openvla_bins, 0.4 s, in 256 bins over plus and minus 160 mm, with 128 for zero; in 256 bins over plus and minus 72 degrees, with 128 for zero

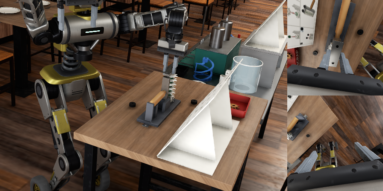R -224 -240 1351, -10 90 42, -80 19 -58, 110. L 105 -105 1602, -10 90 42, -92 -25 31, 27. Base. Camera 741, 10 -90 -42

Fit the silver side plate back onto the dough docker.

128 128 128 128 128 128 255 127 136 131 128 128 128 33 128 128 128
